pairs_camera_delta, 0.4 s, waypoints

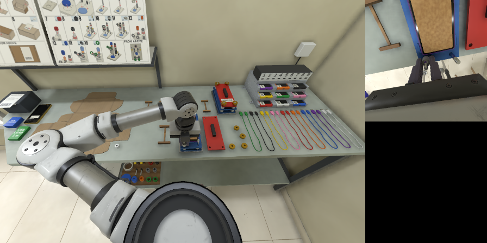R 8 92 590, 0 64 77, 100 -3 2, 17. Base. Head 0 50. Camera 578, 0 -64 -77

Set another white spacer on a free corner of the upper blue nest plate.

position x=+0 y=+1 z=+2 rotation rx=+0.0 ry=+0.3 rz=+0.4 grip=+15 | head pan=+0.2 tilt=+0.0
